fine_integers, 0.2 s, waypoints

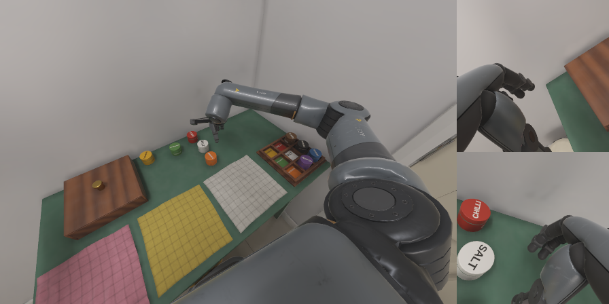R 623 -214 901, -1 -2 -100, 94 -33 0, 63, tips 17 7 123, 27 86 125, 6 86 125, -13 40 66. L 420 438 1059, 0 -1 -100, -96 -26 0, 96, tips 17 13 122, 29 -106 123, 6 -107 125, -18 -107 121. Base. Head -26 49. Camera 120 -34 1378, 59 -29 -75, -44 -90 0
62272,-21355,90121,25550,18113,-298,6290,1693,690,12337,2714,8617,12501,560,8643,12478,-1309,3999,6618,41965,43772,105912,24921,-19043,39,9600,1685,1262,12196,2906,-10596,12350,560,-10688,12460,-1799,-10703,12098,0,0,0,-4508,8508

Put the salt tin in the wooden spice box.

63413,-18103,90106,25262,18580,-178,6286,1707,699,12340,2746,8693,12495,560,8662,12480,-1329,3997,6629,41967,43767,105911,24916,-19042,43,9600,1683,1260,12197,2905,-10594,12350,560,-10685,12460,-1800,-10705,12098,-1,-1,-1,-4499,8507
